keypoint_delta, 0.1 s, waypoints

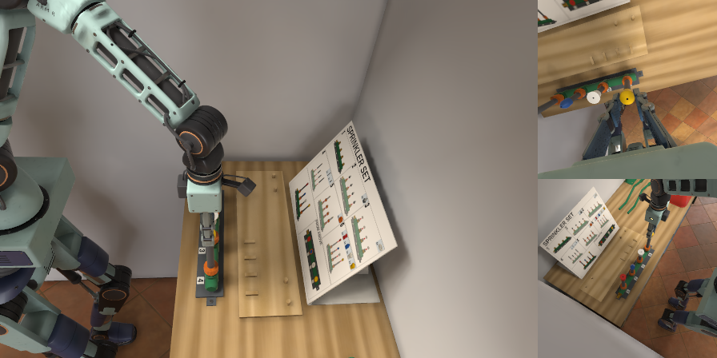R -80 688 491, 0 100 0, 8 0 -100, 28. Base. Camera 912, 6 72 69, 100 -8 0

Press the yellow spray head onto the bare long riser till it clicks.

R501498500500501473496501527 B500500500
